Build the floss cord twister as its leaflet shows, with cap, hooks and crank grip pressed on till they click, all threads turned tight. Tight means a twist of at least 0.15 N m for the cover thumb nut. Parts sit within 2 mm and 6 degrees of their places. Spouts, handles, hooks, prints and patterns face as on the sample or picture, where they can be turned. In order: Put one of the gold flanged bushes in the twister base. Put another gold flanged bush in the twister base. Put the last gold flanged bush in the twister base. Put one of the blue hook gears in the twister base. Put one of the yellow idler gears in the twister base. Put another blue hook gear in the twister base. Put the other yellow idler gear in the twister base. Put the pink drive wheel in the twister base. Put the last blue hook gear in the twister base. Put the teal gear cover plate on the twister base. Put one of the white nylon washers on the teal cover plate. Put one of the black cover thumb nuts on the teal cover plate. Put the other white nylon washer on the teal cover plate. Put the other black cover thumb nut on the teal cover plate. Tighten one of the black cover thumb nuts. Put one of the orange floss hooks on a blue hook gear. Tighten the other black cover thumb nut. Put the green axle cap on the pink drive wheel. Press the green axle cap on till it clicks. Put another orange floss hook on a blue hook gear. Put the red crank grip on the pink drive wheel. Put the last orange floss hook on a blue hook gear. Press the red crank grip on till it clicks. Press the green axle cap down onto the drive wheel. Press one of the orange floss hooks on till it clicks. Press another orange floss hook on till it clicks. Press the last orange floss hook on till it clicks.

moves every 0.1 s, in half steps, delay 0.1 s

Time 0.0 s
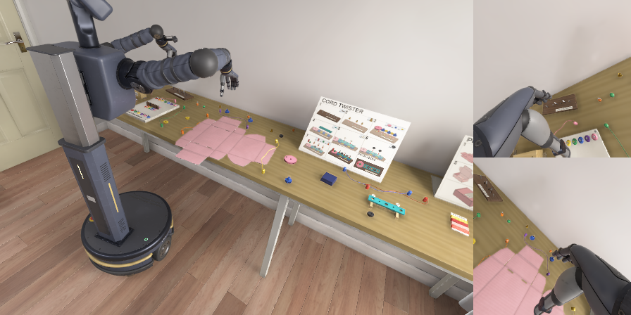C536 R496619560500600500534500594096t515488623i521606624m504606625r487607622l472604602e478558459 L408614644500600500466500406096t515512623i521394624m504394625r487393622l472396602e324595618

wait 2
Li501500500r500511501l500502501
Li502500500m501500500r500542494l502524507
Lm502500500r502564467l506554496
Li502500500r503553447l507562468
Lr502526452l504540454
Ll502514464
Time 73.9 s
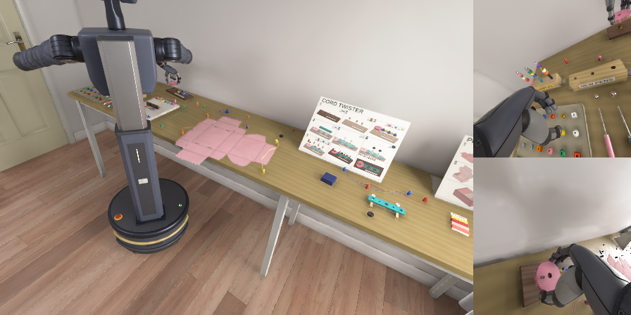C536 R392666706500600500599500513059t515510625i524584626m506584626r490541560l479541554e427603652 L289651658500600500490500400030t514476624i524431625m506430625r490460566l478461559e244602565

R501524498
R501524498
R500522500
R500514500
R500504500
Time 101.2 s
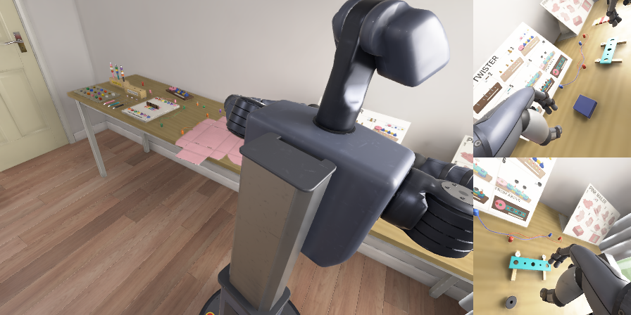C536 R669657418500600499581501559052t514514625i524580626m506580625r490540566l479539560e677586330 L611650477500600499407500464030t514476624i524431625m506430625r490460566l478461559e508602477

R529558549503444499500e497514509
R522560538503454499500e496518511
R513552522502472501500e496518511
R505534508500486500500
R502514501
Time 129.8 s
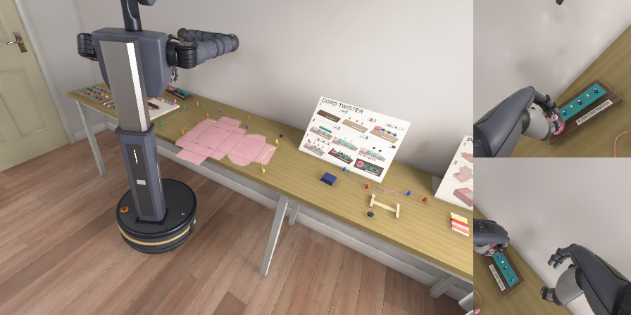C536 R436618672500600501521499598046t515517624i524577625m507577625r490540566l479539559e505571613 L399658694500600499432499427010t516465624i524441625m506440625r490459563l478460556e316607633

R551546461500464500500 L545530493503496499500
R525554479498478499500 L522530498
R506538496498490499500 L506522500500498500500
R497518501 L499510502
hold
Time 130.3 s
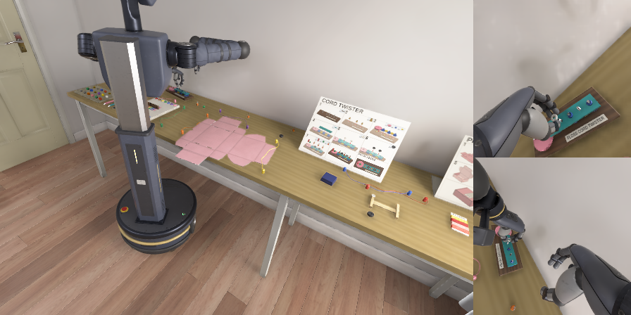C536 R443628667500600500503500600046t515517624i524577625m507577625r490540566l479539559e514576602 L406664693500600500434500425010t516465624i524441625m506440625r490459563l478460556e322610633

L501500498
L501500498
L500502500
L498510499
L499520497
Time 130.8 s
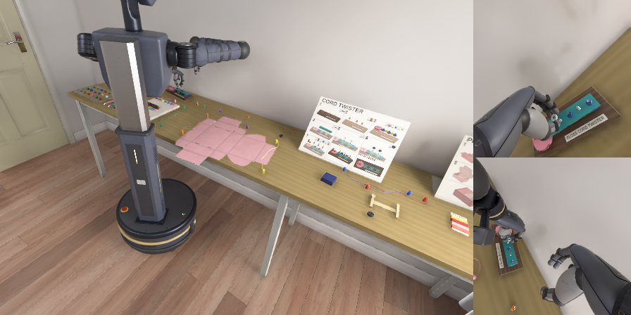C536 R443628667500600500503500600046t515517624i524577625m507577625r490540566l479539559e514576602 L406665693500600500434500425010t516465624i524441625m506440625r490459563l478460556e322610633

L501520498
L500512500
L500508500
L500508500
L500510500
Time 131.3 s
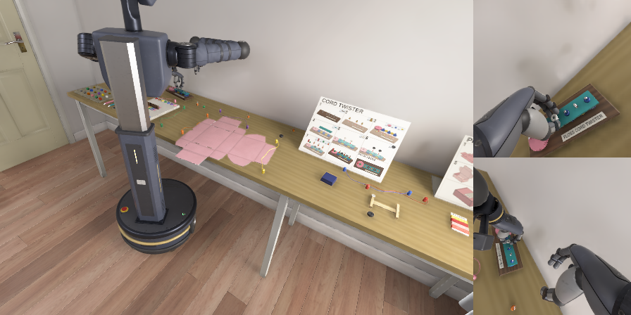C536 R443628667500600500503500600046t515517624i524577625m507577625r490540566l479539559e514576602 L406669693500600500434500425010t516465624i524441625m506440625r490459563l478460556e322612632

L500512500
L500508500
hold
hold
Lt500499500m500501500
L500498500t500501500i500501500m500501500
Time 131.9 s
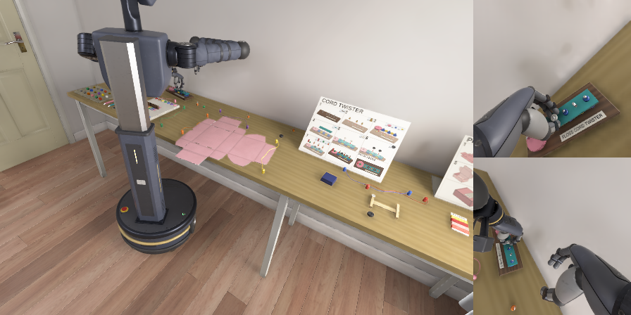C536 R443628667500600500503500600046t515517624i524577625m507577625r490540566l479539559e514576602 L406670693500600500434500425010t516465624i524441625m506440625r490459563l478460556e323613632

L500492500t500502500i500498500m500498500
L498484499t500503500i500497500m500497500
L494468498t500504500i500495500m500495500
L486454497i500495500m500497500r500500501l500500501
L454446491t500503500r500500502
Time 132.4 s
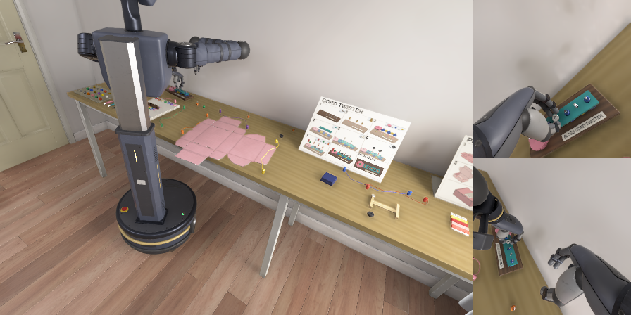C536 R443628667500600500503500600046t515517624i524577625m507577625r490540566l479539559e514576602 L405666693500600500434500425017t515469624i524438625m506436625r490459563l478460556e320611632

L419446483l500500502e414470491
L391458477
L381470475498502499500r500501501
L379478474r500501501l500501501
L381480475
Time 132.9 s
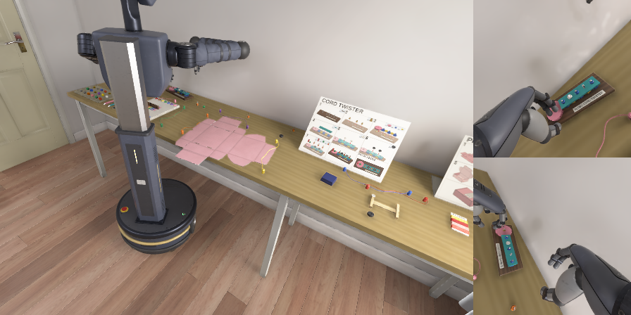C536 R443628667500600500503500600046t515517624i524577625m507577625r490540566l479539559e514576602 L381655688500600500433500426021t515471624i524435625m506435625r490459565l478460558e294605625

L389482476
L401486478l501500501
L431490485
L460494494
L484496498
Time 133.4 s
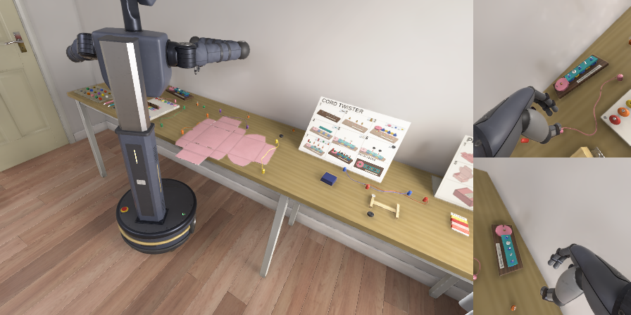C536 R443628667500600500503500600046t515517624i524577625m507577625r490540566l479539559e514576602 L357651682500600500433500426021t515471624i524435625m506435625r490460566l479461560e278601614

hold
hold
hold
hold
B497500502
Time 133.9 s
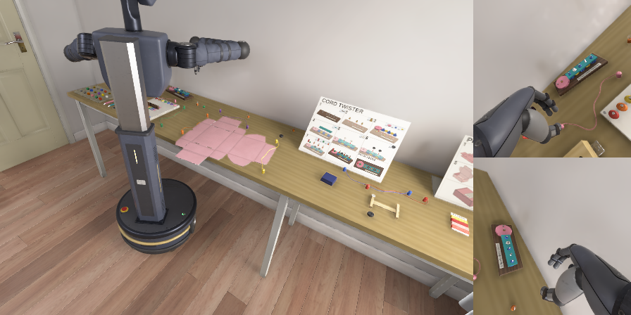C536 R443628667500600500503500600046t515517624i524577625m507577625r490540566l479539559e514576602 L356650682500600500433500426021t515471624i524435625m506435625r490460566l479461560e277601613

B493500506
B488500510
B482500514
B477500518
B472499523
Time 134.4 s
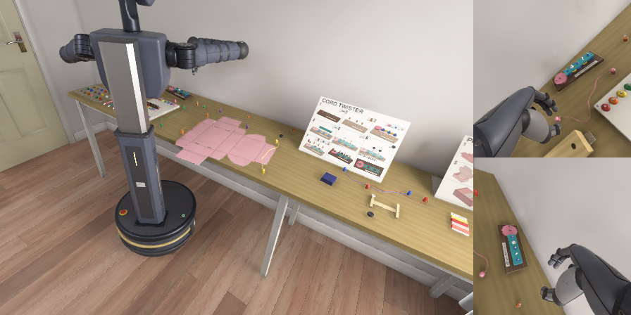C536 R438628661500600500499500600046t515517624i524577625m507577625r490540566l479539559e511576600 L350651673500600500436500423021t515471624i524435625m506435625r490460566l479461560e275601601

L499500497 B467499527
B462499529
R499498497 B458499531
B454499536
B449498540
